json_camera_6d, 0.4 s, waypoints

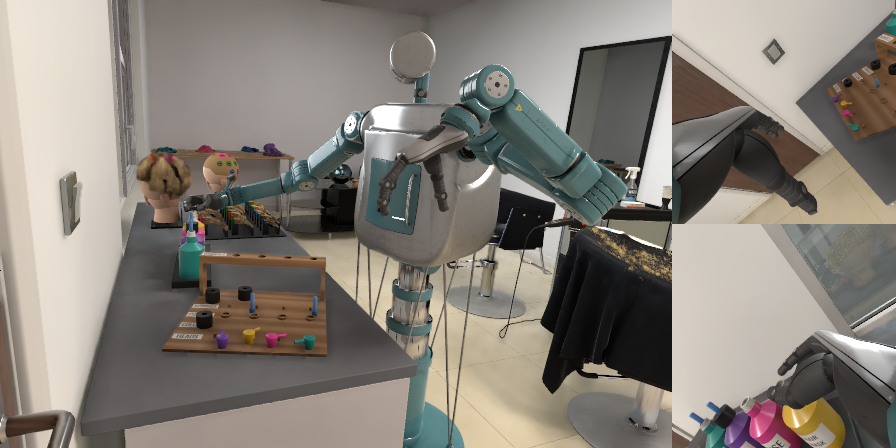R -470 -51 1448, 7 36 -93, -100 -1 -9, 11, tips 15 28 125, 16 65 126, 6 43 72. L 131 -31 737, -6 97 24, 93 -3 36, 96, tips 15 12 123, 21 -106 124, 4 -106 125. Base. Camera 476, 6 -97 -24
{"right": {"position": [-0.470, -0.051, 1.448], "rotation": [0.044, -0.932, -0.359, -0.996, -0.014, -0.086], "gripper": 0.011, "thumb": [0.015, 0.028, 0.125], "index": [0.016, 0.065, 0.126], "middle": [0.006, 0.043, 0.072]}, "left": {"position": [0.131, -0.031, 0.737], "rotation": [-0.359, -0.242, 0.901, 0.932, -0.034, 0.362], "gripper": 0.096, "thumb": [0.015, 0.012, 0.123], "index": [0.021, -0.106, 0.124], "middle": [0.004, -0.106, 0.125]}, "base": [0.000, 0.000, 0.000]}

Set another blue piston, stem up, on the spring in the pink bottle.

{"right": {"position": [-0.470, -0.057, 1.446], "rotation": [0.040, -0.930, -0.365, -0.996, -0.010, -0.086], "gripper": 0.011, "thumb": [0.015, 0.028, 0.125], "index": [0.015, 0.066, 0.126], "middle": [0.006, 0.044, 0.075]}, "left": {"position": [0.131, -0.032, 0.736], "rotation": [-0.367, -0.247, 0.897, 0.928, -0.037, 0.370], "gripper": 0.096, "thumb": [0.015, 0.012, 0.123], "index": [0.021, -0.106, 0.124], "middle": [0.004, -0.106, 0.125]}, "base": [0.000, 0.001, 0.000]}
